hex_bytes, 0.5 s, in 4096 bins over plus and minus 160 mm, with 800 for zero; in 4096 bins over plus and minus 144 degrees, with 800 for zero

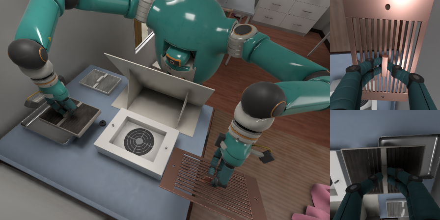R -311 481 340, 0 100 1, -93 0 36, 6, tips 0 -12 145, 12 11 146, -12 11 146. L 176 416 103, -13 91 -38, -35 -40 -85, 8, tips 0 12 145, 12 -13 146, -12 -13 146. Base. Camera 606, 8 79 61, 100 -10 0

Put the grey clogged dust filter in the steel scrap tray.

885BF09B38018007FCFF88008008008008008008007F27F1800800800800800800FFF800800800800800800800800800800800800
